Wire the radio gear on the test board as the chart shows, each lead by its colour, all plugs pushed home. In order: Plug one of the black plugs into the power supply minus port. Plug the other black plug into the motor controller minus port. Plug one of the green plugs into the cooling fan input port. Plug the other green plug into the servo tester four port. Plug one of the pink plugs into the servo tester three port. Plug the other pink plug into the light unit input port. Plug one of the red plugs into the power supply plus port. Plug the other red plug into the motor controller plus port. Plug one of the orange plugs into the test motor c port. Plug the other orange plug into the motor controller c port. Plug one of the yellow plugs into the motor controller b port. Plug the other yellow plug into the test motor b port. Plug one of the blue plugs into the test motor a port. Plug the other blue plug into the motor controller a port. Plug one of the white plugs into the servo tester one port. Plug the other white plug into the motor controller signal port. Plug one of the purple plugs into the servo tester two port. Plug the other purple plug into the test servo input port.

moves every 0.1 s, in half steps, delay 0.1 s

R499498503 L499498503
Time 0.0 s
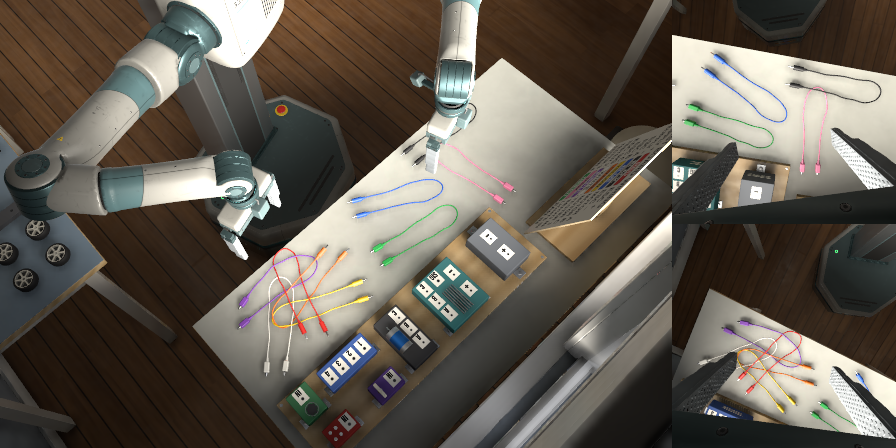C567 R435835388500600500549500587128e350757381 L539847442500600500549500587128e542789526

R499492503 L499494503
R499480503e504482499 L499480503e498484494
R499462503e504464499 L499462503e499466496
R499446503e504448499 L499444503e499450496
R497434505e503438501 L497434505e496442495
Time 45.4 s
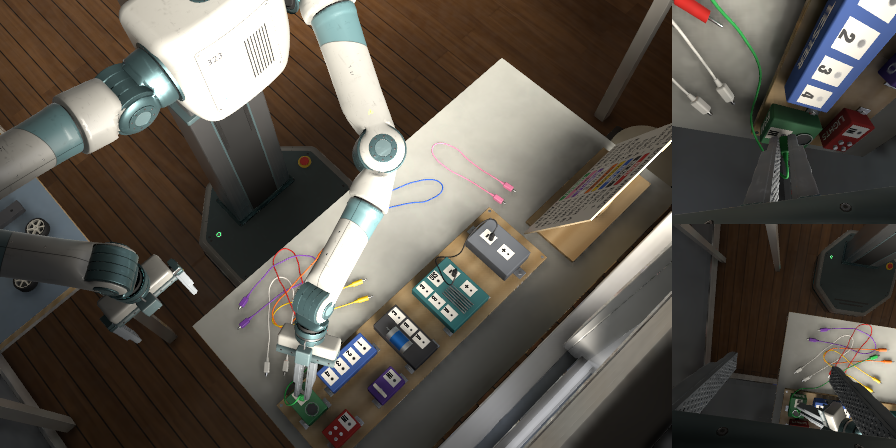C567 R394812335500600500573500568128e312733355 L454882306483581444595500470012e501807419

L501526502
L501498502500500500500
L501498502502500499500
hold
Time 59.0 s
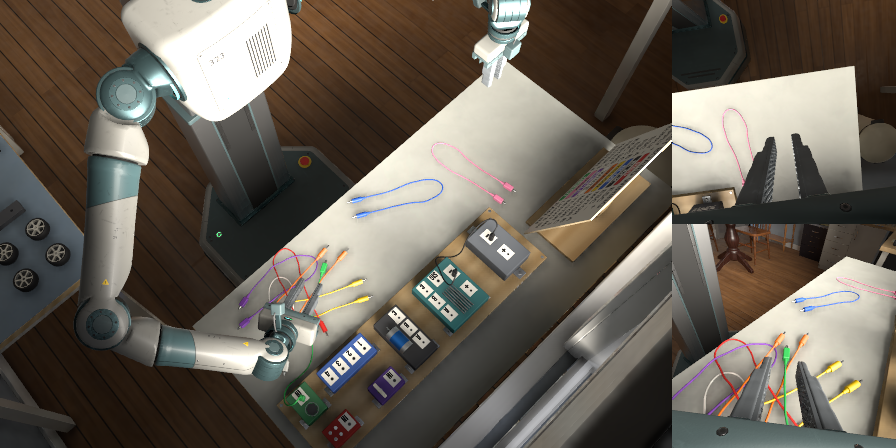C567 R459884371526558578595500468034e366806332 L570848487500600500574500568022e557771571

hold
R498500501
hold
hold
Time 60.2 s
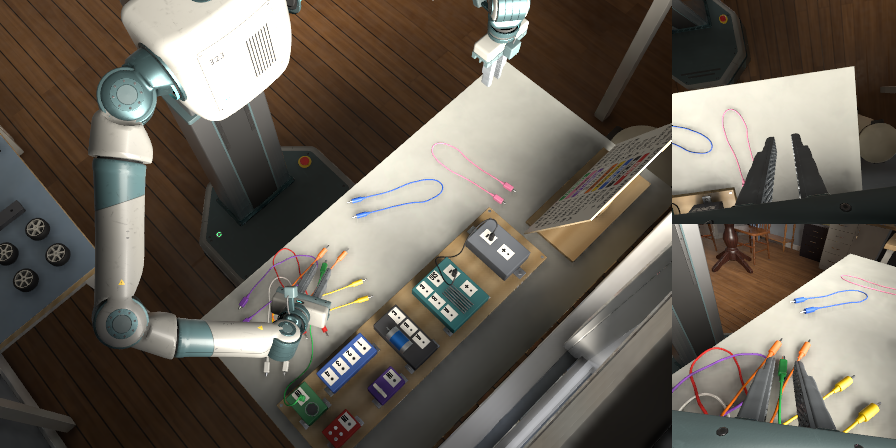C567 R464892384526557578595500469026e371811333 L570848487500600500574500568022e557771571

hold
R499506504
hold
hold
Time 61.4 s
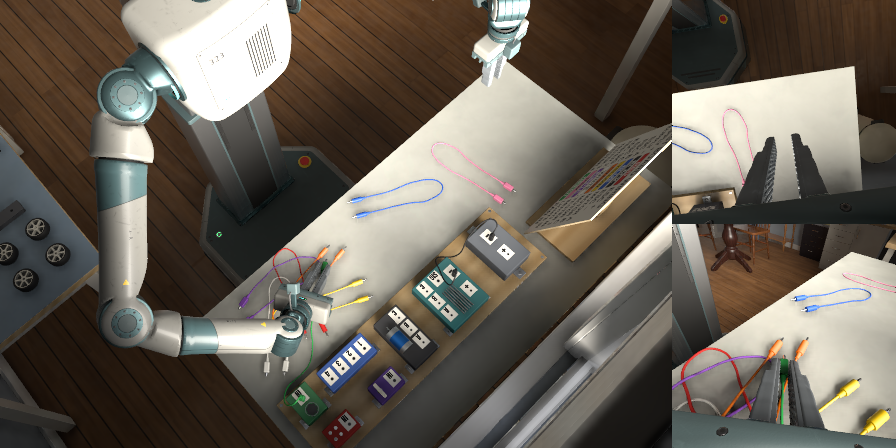C567 R465894386526557578595500469012e373814334 L570848487500600500574500568022e557771571

hold
hold
R497478499496498501500
R497454492489498504500e502454480
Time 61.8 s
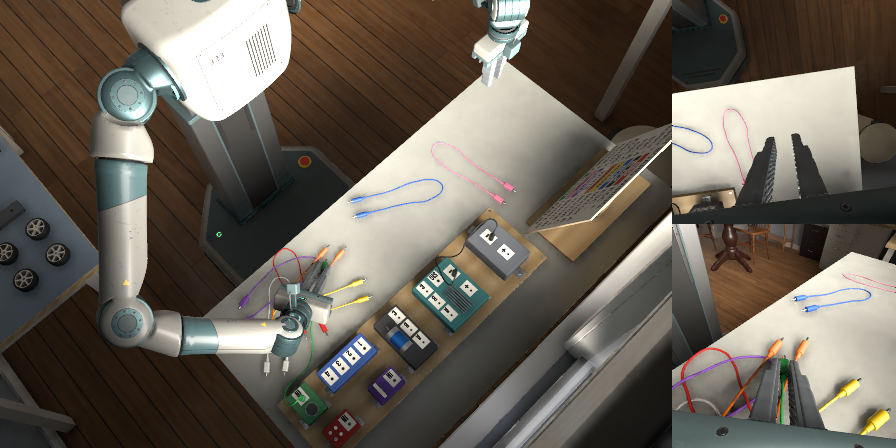C567 R465894386526557578595500469012e373814334 L570848487500600500574500568022e557771571

R497420473475496506500e504416467
R496400451463492510500e507388459
R495402423450490515500
R494418401443488517500
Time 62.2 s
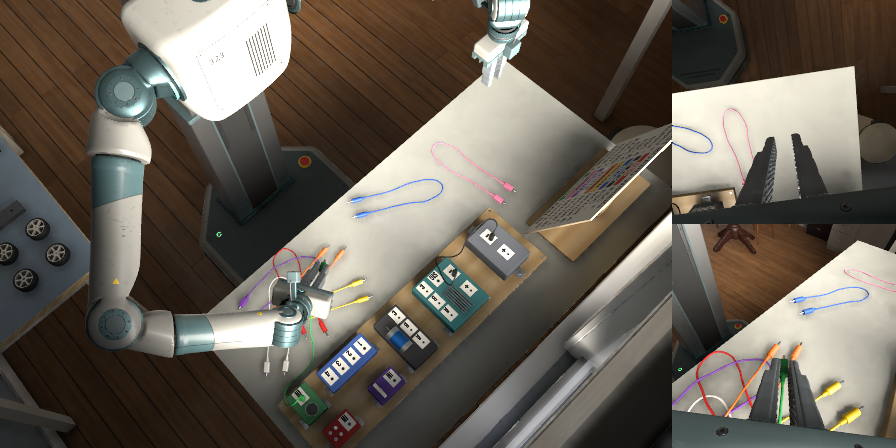C567 R465881380521570568596499471012e372802330 L570848487500600500574500568022e557771571

R493440384436488517500
R495454377434488518500
R498464374432488517500
R502468375429488515500
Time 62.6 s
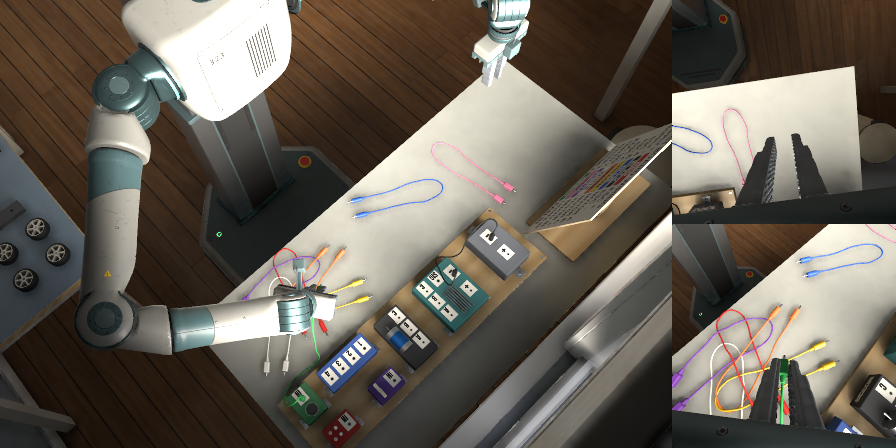C567 R464871361509591540598499478012e377783325 L570848487500600500574500568022e557771571

R506470380427488514500e560426497
R512470384426488512500
R515470389425486510500
R519474392424486511500
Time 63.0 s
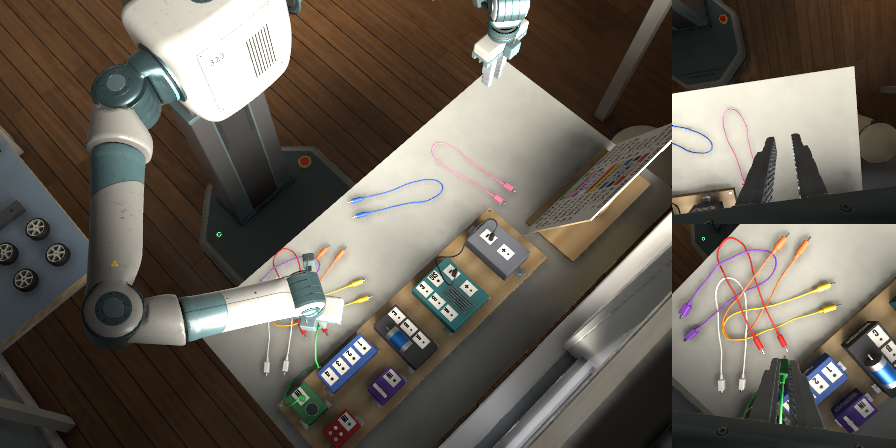C567 R465866341500600499599499485012e385771324 L570848487500600500574500568022e557771571

R522490397423488509500
R524508401424488507500
R519542420436490505500
R516568440453490503500
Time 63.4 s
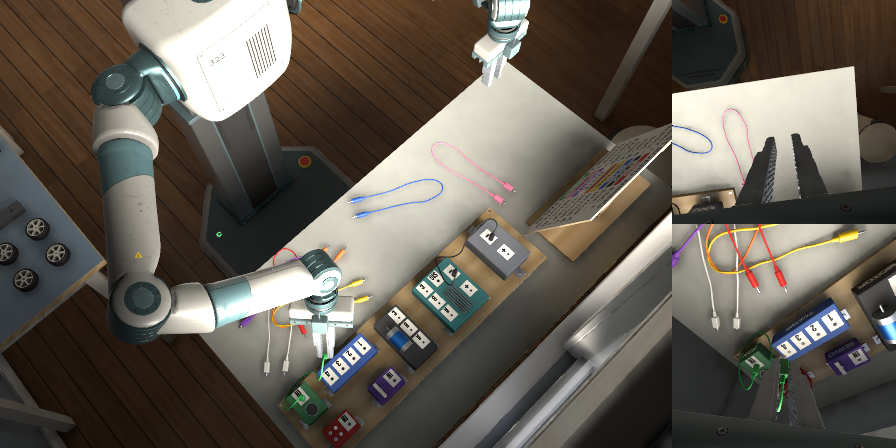C567 R469865323497590457600500493012e398766326 L570848488500600500574500568022e557771571

R507574464471494501500
R501562483484496501500
R498540494
hold
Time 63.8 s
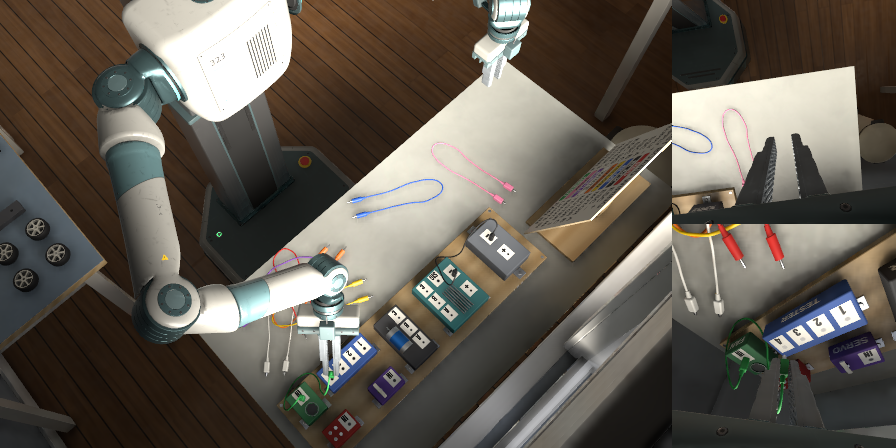C567 R471876317497581442600500496012e406775328 L570848487500600500574500567022e557771571

hold
hold
R496500501
hold
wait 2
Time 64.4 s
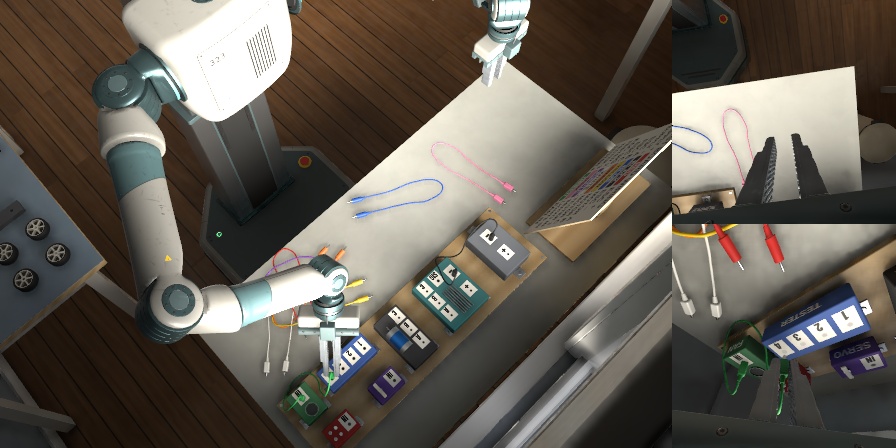C567 R471878317497581441600500496012e407777328 L570848487500600500574500568022e557771571

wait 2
R496502499
R495506497
R497510497
R497512499
R498512501
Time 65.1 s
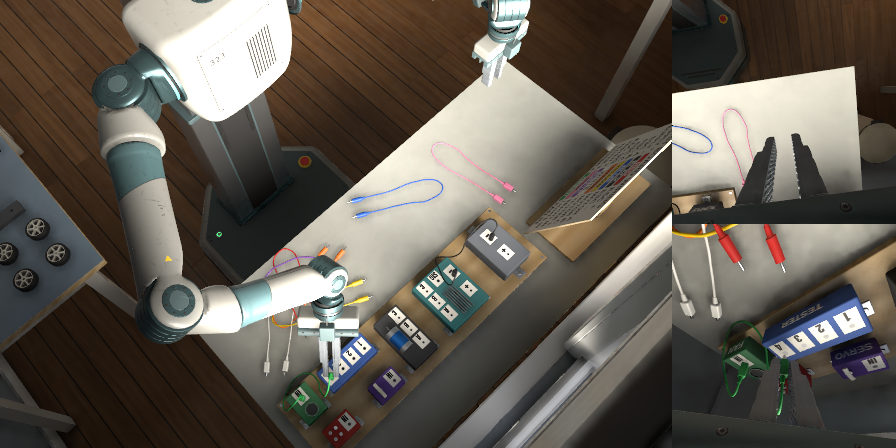C567 R471879317497581442600500496012e407777328 L570848488500600500574500568022e557771571

R498512501
R496514501
R496516501
R496518501502500499500
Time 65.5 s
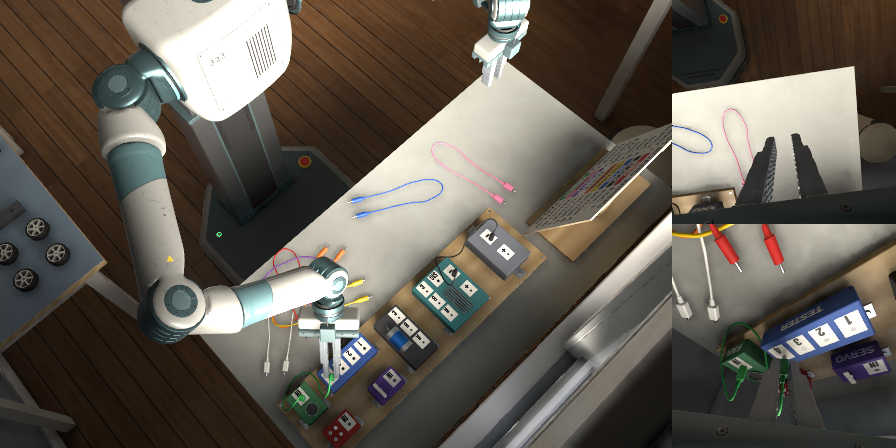C567 R471881317497581441600500496012e408779328 L570848488500600500574500568022e557771571

R496522501
R498524501
R496528501
R497500499500500500500
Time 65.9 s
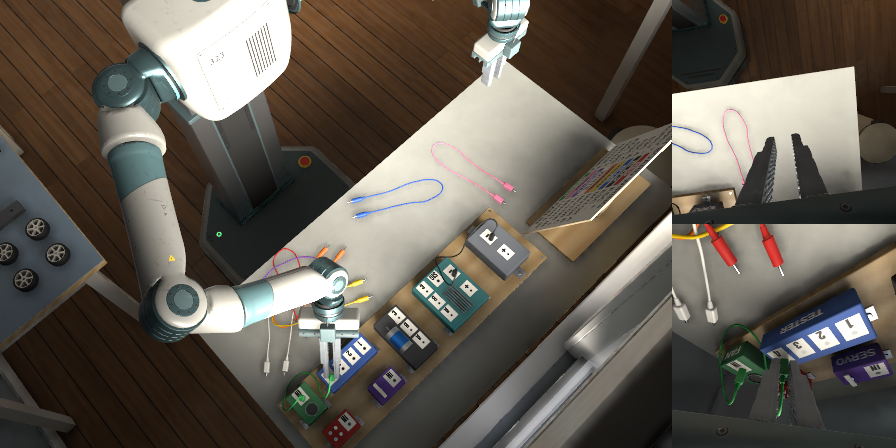C567 R471883317497580440600500496012e408780329 L570848488500600500574500568022e557771571

R497500499502500499500
hold
hold
hold
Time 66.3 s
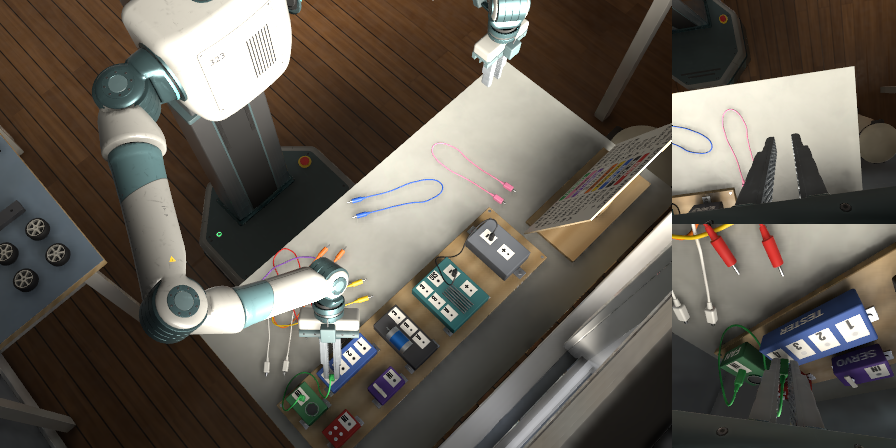C567 R471883317497581441600500496012e408780329 L570848487500600500574500568022e557771571

hold
R498500501502500499500
hold
hold
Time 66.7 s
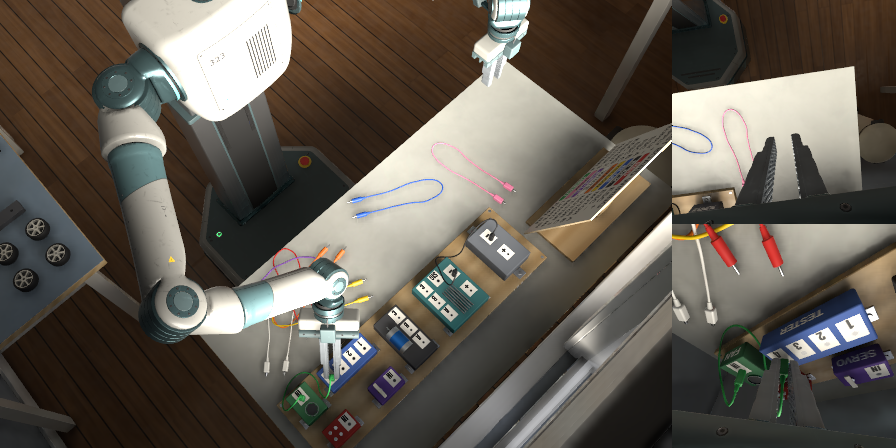C567 R471883317497581441600500496012e408780329 L570848488500600500574500568022e557771571

hold
R498500501502500499510
hold
hold
hold
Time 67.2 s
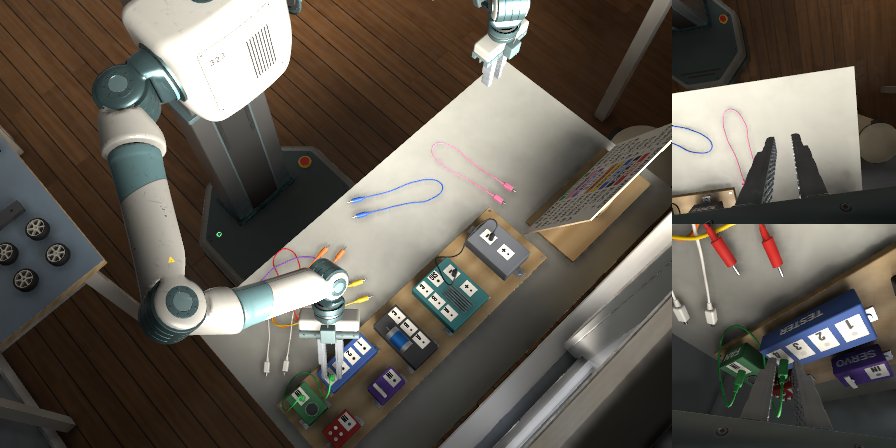C567 R471883317497581442600500496022e407780328 L570848487500600500574500568022e557771571

R496498501
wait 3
R499484509 L496502495503512501512
R498466520 L497506491506524504500
R498434539 L496512482511544507500
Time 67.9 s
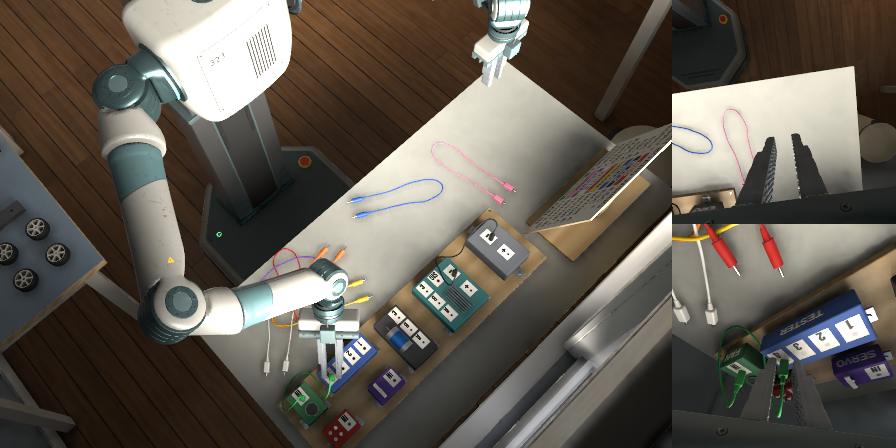C567 R471882317497581442600500496022e407780328 L570848487500600501575500566024e557771571

R493410555502500499500 L496516476516558509500
R467396566513500500500 L496518470520570510500
R436396572525500500500 L495518468524574509500
R401410569538500500500 L494518468525576504500
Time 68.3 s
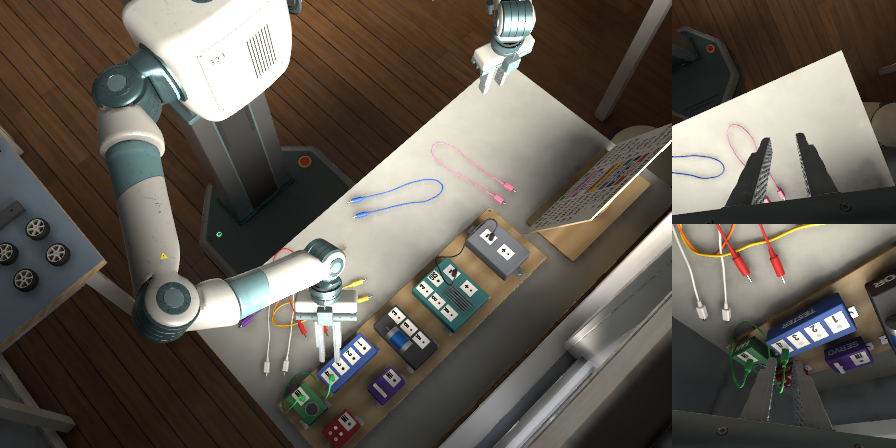C567 R470869325498583444600500496022e406772327 L570851484496600509591500541034e562773561

R381424567546500499500e346440482 L493518467524576502500e536514406
R368438566552500499500e326454491 L494520468525576500500e533510404
R366448566554502499500e318468504 L495520468525578498500e526512409
R372458564552502499500e323484513 L497520467523578494500
